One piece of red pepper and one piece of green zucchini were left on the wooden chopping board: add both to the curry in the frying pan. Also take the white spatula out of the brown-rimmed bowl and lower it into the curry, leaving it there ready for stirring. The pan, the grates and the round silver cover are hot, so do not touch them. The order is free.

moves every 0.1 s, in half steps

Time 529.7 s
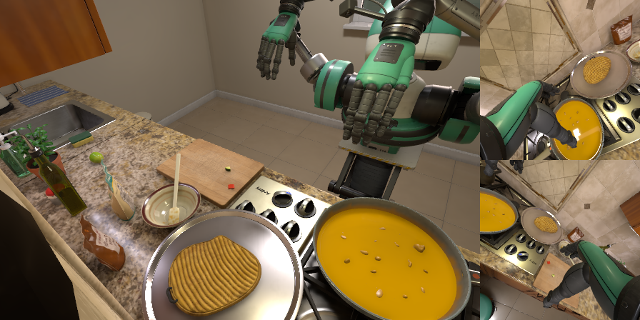C539 R523569431500600501439501421096t515488623i521606624m504606625r487607622l472604602e537561526 L549568353500600500561499579096t515512623i521394624m504394625r487393622l472396602e638561364

hold
Rm500498500
Ri498500500m500481499r500489501l500498501
Ri496500500m500456485r500458494l502476507
Ri495500500m502444462r502436467l506446496
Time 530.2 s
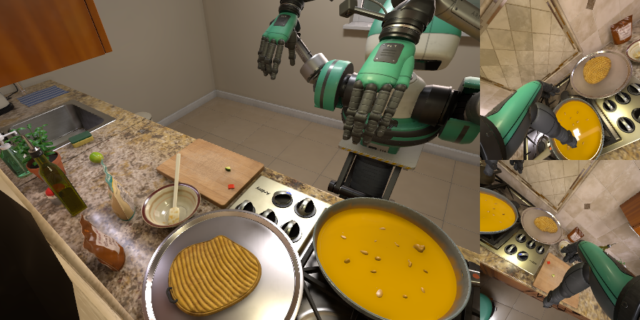C539 R523569431500600501439501421087t515488623i518605624m504574618r487579621l473591608e537561526 L549568353500600500561499579096t515512623i521394624m504394625r487393622l472396602e638561364

Rm502457456r503448447l507438468
Ri498500500m502481467r502476454l504461454
Rr501496475l502487462
Rm500499493r500500493l500501484
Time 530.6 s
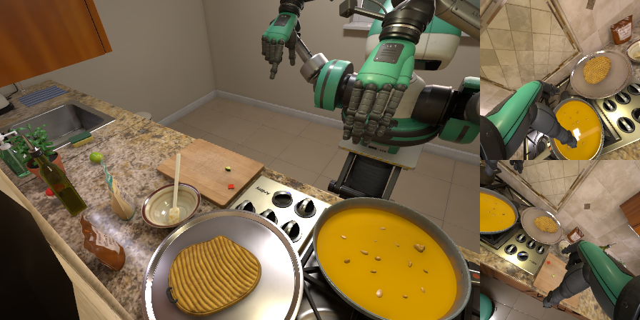C539 R523569431500600501439501421072t515488623i516605624m506544579r490540570l478539566e537561526 L549568353500600500561499579096t515512623i521394624m504394625r487393622l472396602e638561364

Ri499499500m500500496r500500496l501500495
R496514504t500506501i499494501r500500498l501500497 L508500496
R488538508t500511501i500489501 L520500489
R479566515t500512501i500486499l500500499 L535500483
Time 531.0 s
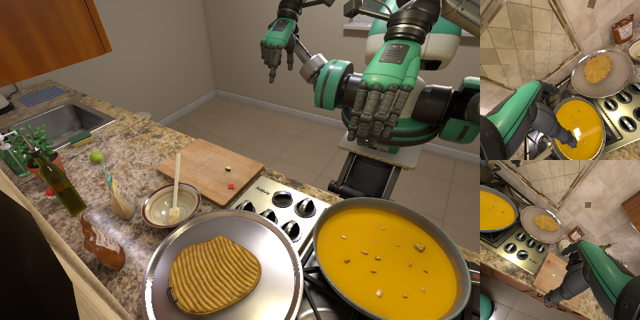C539 R522572432500600501439501421063t515493624i515599625m506544575r490540566l479539560e536563527 L551569352500600500561499579096t515512623i521394624m504394625r487393622l472396602e640562363

R473588519t500511499i500487493 L545498478
R469600523t500510494i500487486 L553498472
R467606525t500512486i501488484 L561498468
R469594519t500511484i501489489 L557500470
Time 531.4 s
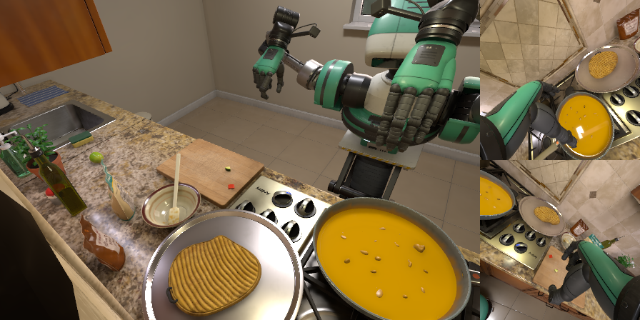C539 R515594437501600500439500421036t516511616i516578610m506544575r490540566l479539560e526582531 L563568346500600500561500579096t515512623i521394624m504394625r487393622l472396602e649564359

R476572509t501510488i501495496e456596490 L543500476e540506488
R482552503i500497499e490546504 L531500481
R482546505i500497500e523504527 L531498483
R480550507t500504499e537488535 L533498485
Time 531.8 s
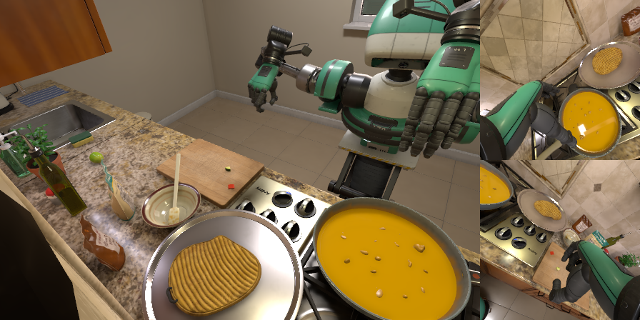C539 R511605437500600500439501420025t516518607i516573608m506544575r490540566l479539560e522595532 L569569342500600500561500579096t515512623i521394624m504394625r487393622l472396602e656565357

R470570501t500503499i500497499m500500499e541486536 L545498478
R456586494500504500500t500508498i501493498m500500497r500501498l500500498e533488527 L557500470
R447592482500514500500t500501500i500499500m500499500r500501500l501500500e508494506 L565500463
R447582472500526502500t500503499i500496499m500500499r500500499l501500499 L567500463
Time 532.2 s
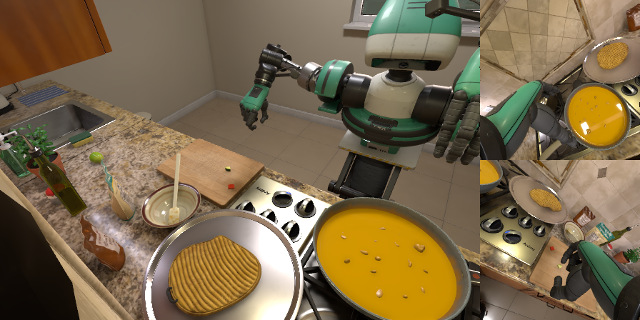C539 R503622436501600501435501424018t516523606i517569607m506543573r490541565l479539559e527593537 L581568336500600500561500579096t515512623i521394624m504394625r487393622l472396602e664568354

R451568464500536502500t500498501i499504501m500500502r500500501l500500501 L567498463
R455554464500540502500m500500501 L567500463
R456540460498540502500r500500501 L567498463
R460532458498540502500 L567500463
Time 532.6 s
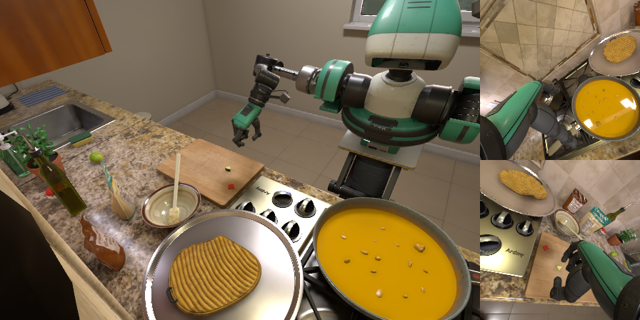C539 R494632428501600500418501443021t516522607i517572607m506543574r490540566l478539560e517599528 L594568329500600500561500579096t515512623i521394624m504394625r487393622l472396602e674572353

R460530458500542500500 L567500465e546516502
R462528457500542500500 L565500465e544514504
R460528456500542502500 L561498468
R460528454500540502500 L555498470
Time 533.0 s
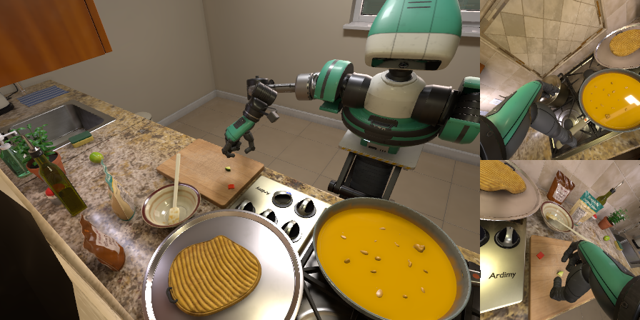C539 R487637421501600500406501465021t516522607i517572607m506543574r490540566l478539560e507616511 L605568323500600500561500579096t515512623i521394624m504394625r487393622l472396602e683576353

R458536450500540502500 L549500474
R458544450500538502500e487534422 L541500478
R466552461500530502500 L533500483
R477552475500520502500 L527498485
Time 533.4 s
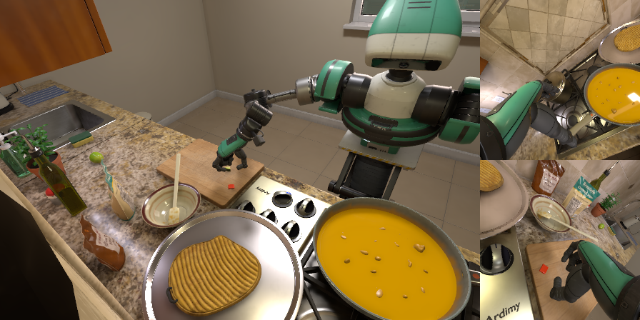C539 R478647411500600500401500490021t516522607i517572607m506543574r490540566l478539560e505624496 L615569318500600501561499579096t515512623i521394624m504394625r487393622l472396602e688578354

R488544488 L522498491
R496532496498504500500 L516498493
R500516500
R500506500
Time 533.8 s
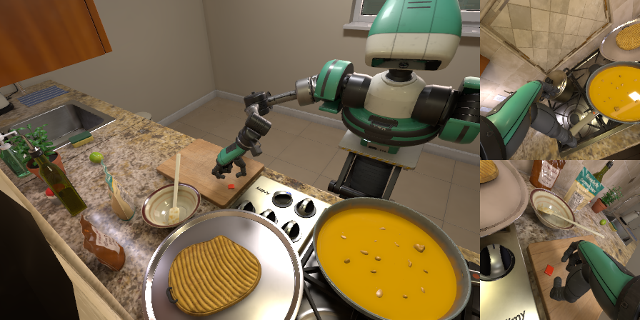C539 R478652410500600500400500493021t516522607i517572607m506543574r490540566l478539560e505627495 L617568316500600500561499579096t515512623i521394624m504394625r487393622l472396602e689579354

L500500500
R500500500
hold
R500508498
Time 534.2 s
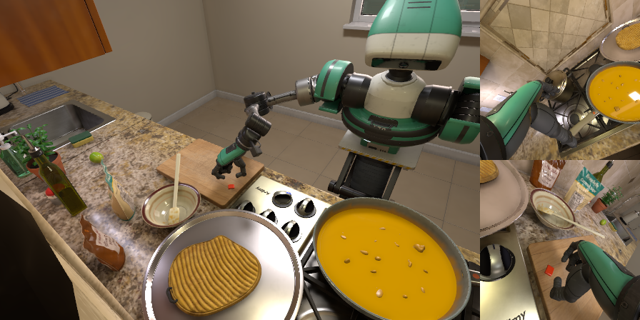C539 R477653410500600500400500493021t516522607i517572607m506543574r490540566l478539560e505627495 L617568316500600500561499579096t515512623i521394624m504394625r487393622l472396602e689579354

R498524490
R495538486
R496542488
R498536494
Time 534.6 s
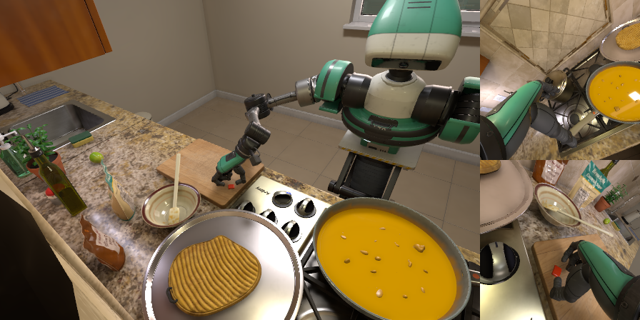C539 R477660407500600500400500493021t516522607i517572607m506543574r490540566l478539560e505629494 L617569316500600500561499579096t515512623i521394624m504394625r487393622l472396602e689579354

R500528498
R500516500
R500508500
hold
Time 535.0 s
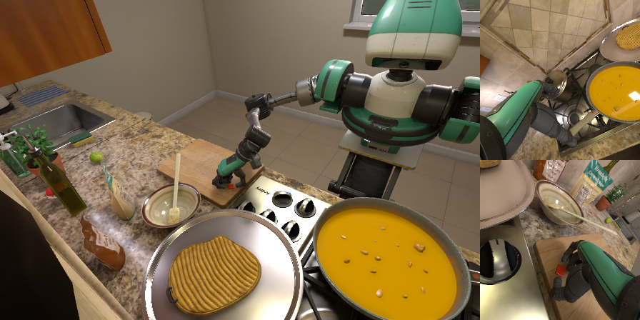C539 R477662407500600499400500493021t516522606i517572607m506543574r490540566l478539560e506629494 L618568316500600500561500579096t515512623i521394624m504394625r487393622l472396602e689579354

Rt501500500i500500501
L498500500
Rt501502500i500498501
Rt501508500i501493501
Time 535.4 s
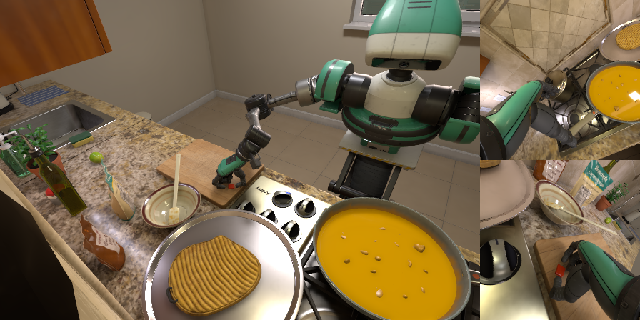C539 R477662407500600499400500493020t517523606i517571607m506543574r490540566l478539560e506629494 L617568316500600500561499579096t515512623i521394624m504394625r487393622l472396602e689579354

Rt501512500i501489501
Ri501489501
hold
R502508502t500497500i500499500
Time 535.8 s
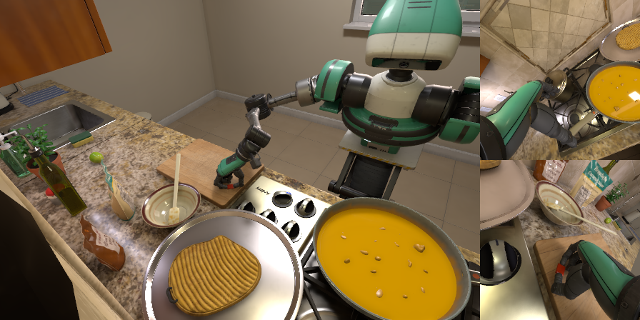C539 R477662407500600499400499493009t517530607i518564608m506543574r490540566l478539560e506629494 L618568316500600500561500579096t515512623i521394624m504394625r487393622l472396602e689579354

Rt500497498i501497498m500500498r500500498l501500499
Rt500500498i501495497m500500497r500500497l501500497
Rm500500497
Rt501504499i501495499m500500497r500500497
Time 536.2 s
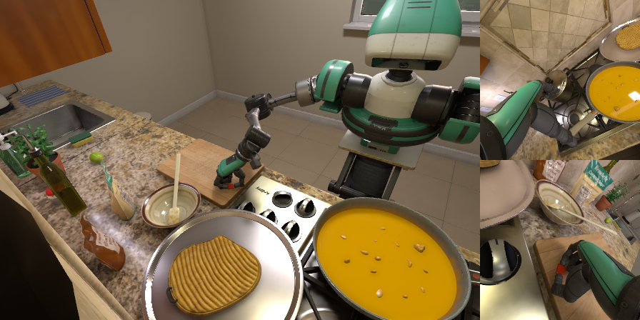C539 R477662407500600499400500493010t517529605i518563606m506543571r490540563l479539557e506629494 L617568316500600500561499579096t515512623i521394624m504394625r487393622l472396602e689579354

Ri501494499m500500497r500500497l501501497
Rm500500497
Rt500503499m500500497r500500497
Rm500500497r500500497l500500498
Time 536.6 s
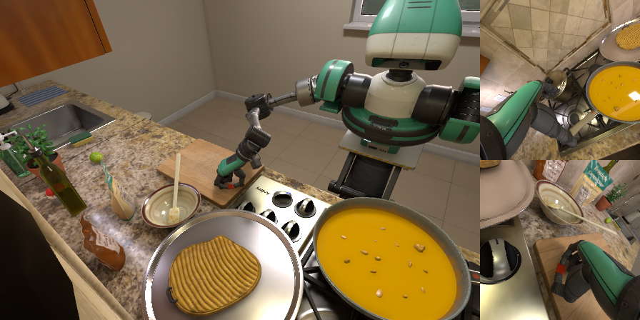C539 R477662407500600499400500493009t518530606i518563607m506543568r490540560l479540554e506629494 L618568316500600500561500579096t515512623i521394624m504394625r487393622l472396602e689579354

R500504500
R500498500i501493498m500500497r500501497l500500498
R500484500
R502466498
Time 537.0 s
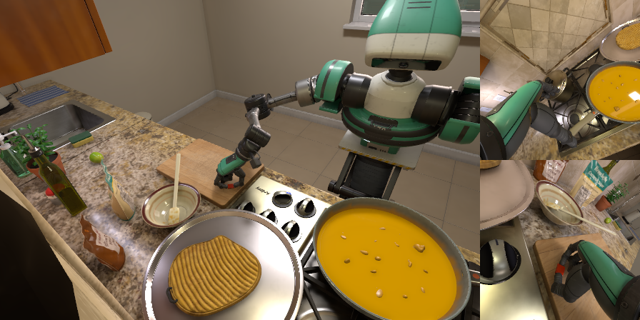C539 R477660407500600500400500493009t518530607i518563608m506543564r490541557l479540552e506629494 L617569316500600500561499579096t515512623i521394624m504394625r487393622l472396602e689579354

R514444487500498500500m500501498r499501499l500501499
R531432471500494500500e491478462
R548428450500490500500e486460447
R563436433502488500500m500501500r500502499l500501499e486448437
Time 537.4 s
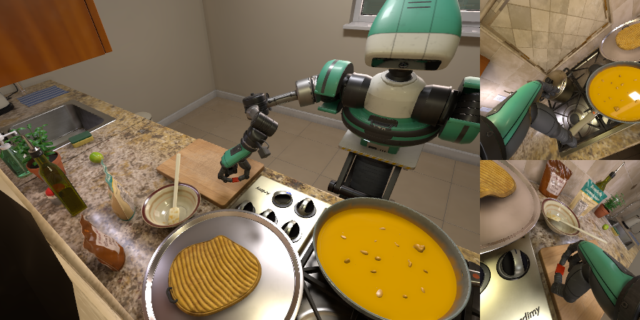C539 R483647400500600499401500488009t518530607i518563608m506544563r490542556l478541551e504625487 L617568316500600500561499579096t515512623i521394624m504394625r487393622l472396602e689579354

R573444423502486500500e491446426
R577450419500484500500e497444424
R579452419500484500500e503440424
R579454421500482500500e509434424
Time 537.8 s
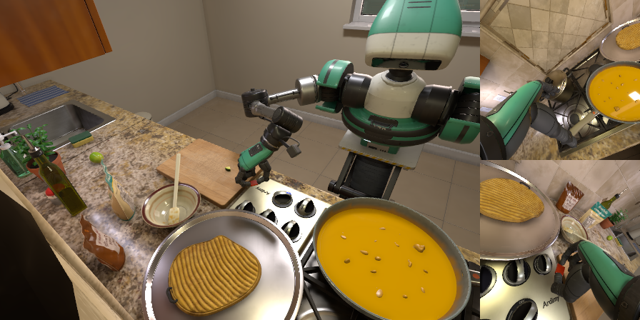C539 R499638384499600501403500478010t518530607i518563608m506545563r490543556l478542551e503613472 L617568316500600500561499579096t515512623i521394624m504394625r487393622l472396602e689579354

R579456419500482498500e515432427
R579460419498480498500e523446423
R581464417498480500500e529456423
R583470417498480500500e537458420
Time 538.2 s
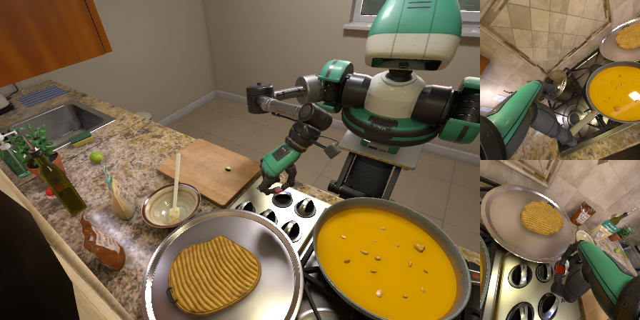C539 R515630368500600500406500465010t518530607i518563608m506545563r490543556l478542551e507602457 L617569316500600500561499579096t515512623i521394624m504394625r487393622l472396602e689579354

R583476415500482500500
R585482413500482500500
R585490413500482500500
R585492413498484500500
